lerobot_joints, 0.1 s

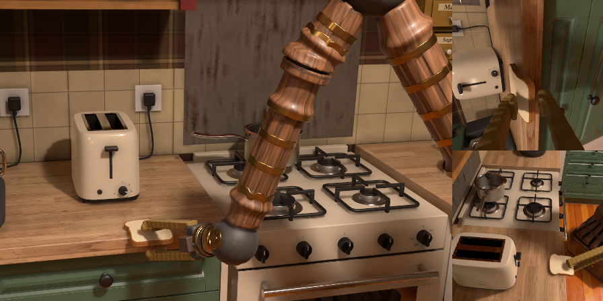R joints -26 28 133 -122 59 73, 835 134 5, 85 -39 -35, -31 15 -94, 40. Camera -18 1401 692, 45 -84 -29, -88 -48 3
{"j1.pos": -25.8, "j2.pos": 28.1, "j3.pos": 132.7, "j4.pos": -121.9, "j5.pos": 58.7, "j6.pos": 73.2, "grip.pos": 29}

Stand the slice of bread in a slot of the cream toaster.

{"j1.pos": -25.9, "j2.pos": 28.2, "j3.pos": 132.8, "j4.pos": -121.9, "j5.pos": 59.0, "j6.pos": 73.2, "grip.pos": 29}
